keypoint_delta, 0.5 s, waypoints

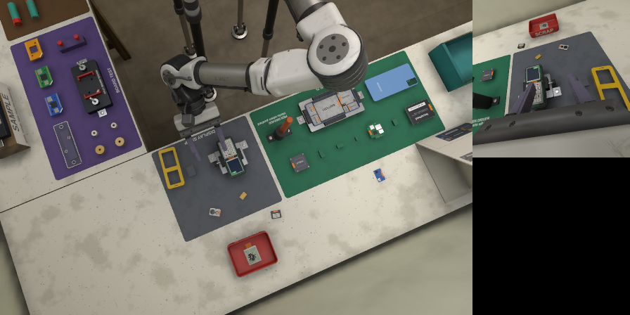R -58 819 131, 30 60 -74, -93 2 -37, 64. Base. Camera 1731, 1 99 14, 100 -1 0

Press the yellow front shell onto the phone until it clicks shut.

R394519470489496486485497498 B500500500
